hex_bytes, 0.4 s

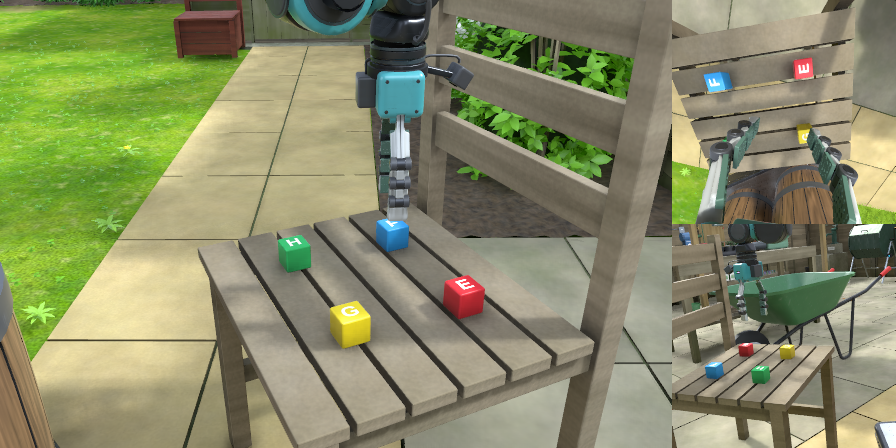R 67 323 717, -1 100 0, 6 0 -100, 72. Camera 920, -1 45 89, 100 2 0

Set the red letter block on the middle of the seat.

BA993CA628097FC494613
